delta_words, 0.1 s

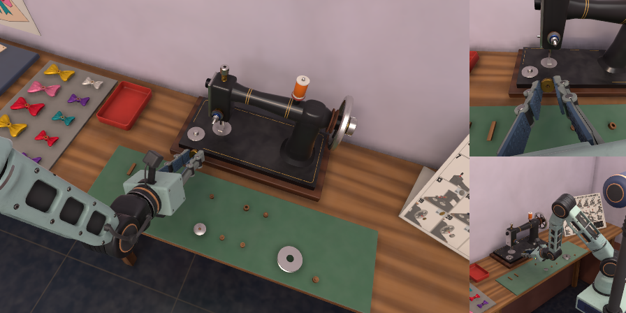R -61 638 405, 37 46 81, 92 -30 -25, 24. Base. Camera 750, 5 84 54, 100 -6 0

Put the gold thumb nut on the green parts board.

R left 10 down 9 near 11 tipnear 8 cw 2 tipleft 5 close 24 B500500500
